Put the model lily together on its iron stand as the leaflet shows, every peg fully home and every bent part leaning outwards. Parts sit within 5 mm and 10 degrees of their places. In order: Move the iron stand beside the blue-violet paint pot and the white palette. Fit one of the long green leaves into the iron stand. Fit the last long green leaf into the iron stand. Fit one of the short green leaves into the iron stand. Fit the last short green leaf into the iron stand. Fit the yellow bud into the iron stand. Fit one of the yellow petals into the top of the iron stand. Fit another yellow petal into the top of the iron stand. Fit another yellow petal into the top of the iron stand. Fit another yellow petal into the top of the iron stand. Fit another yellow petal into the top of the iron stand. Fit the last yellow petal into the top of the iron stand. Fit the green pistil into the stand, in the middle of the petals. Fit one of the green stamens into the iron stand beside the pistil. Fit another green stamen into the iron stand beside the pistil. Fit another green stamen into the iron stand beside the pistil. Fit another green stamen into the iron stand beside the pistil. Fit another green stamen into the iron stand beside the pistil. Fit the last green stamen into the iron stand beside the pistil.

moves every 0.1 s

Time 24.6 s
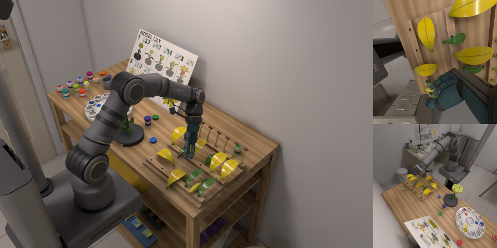C539 R493719478479521405519597517019t513524604i517555606m503555605e448644475

hold
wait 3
R502513500501501500500
R504527499502501501500
R507540497507501503500
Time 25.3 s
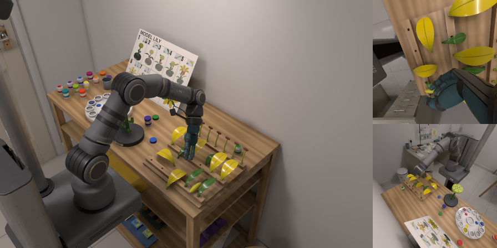C539 R494722478478522405518597518018t513524604i517555606m503555605e449645475

R509545493511500504500
R510540486
R509532479505500500500
R506522476499500496500
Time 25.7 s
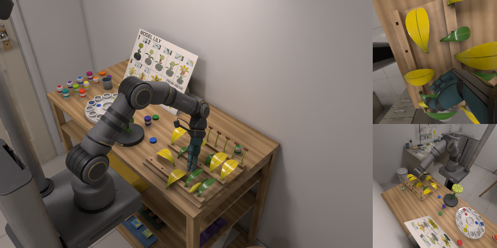C539 R496735474477529407516595526018t513524604i517555606m503555605e454649475

R504514476495500494500
R501508479493499495500
R499504483494500496500
R499502489
